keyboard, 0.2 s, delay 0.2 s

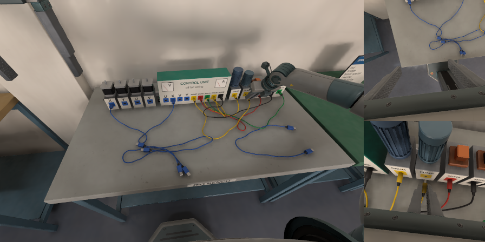R 386 541 652, -6 87 50, 99 1 11, 12. L -302 167 289, 0 100 0, 99 0 12, 128. Base. Camera 590, 0 75 66, 100 0 0

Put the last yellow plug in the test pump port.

R> a1 w5 x12
